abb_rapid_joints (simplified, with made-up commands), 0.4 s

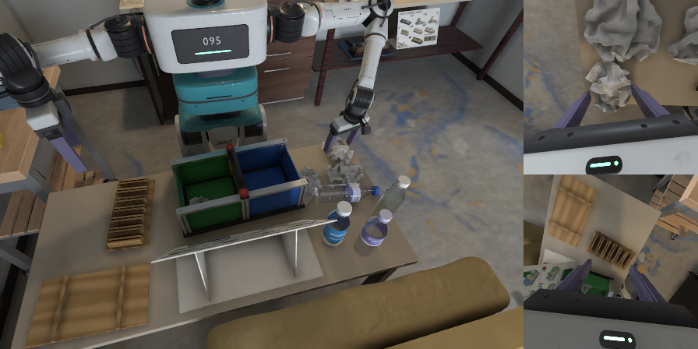R joints 85 74 -59 114 -80 115 -66, 367 -371 1082, 0 0 -100, -95 -30 0, 90. L joints 82 100 -118 123 -104 66 -141, 208 437 791, -14 -4 -99, 24 -97 0, 96. Torso joints 384. Base. Camera 928 -20 1616, -61 13 -79, 19 98 1
T_ROB_R: MoveAbsJ [85.5,74.1,-58.7,113.7,-79.7,115.2,-66.1], v10, fine, tool0;
T_ROB_R: g_MoveTo 89.5;
T_ROB_L: MoveAbsJ [81.9,100.3,-118.0,123.0,-104.0,66.2,-141.1], v10, fine, tool0;
T_ROB_L: g_MoveTo 96.4;
Set_torso [384.3];
Set_base [0.0,0.0,0.0];

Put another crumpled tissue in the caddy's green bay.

T_ROB_L: MoveAbsJ [80.5,98.9,-119.5,121.9,-105.3,63.2,-140.3], v40, fine, tool0;
Set_base [0.0,-0.1,0.0];
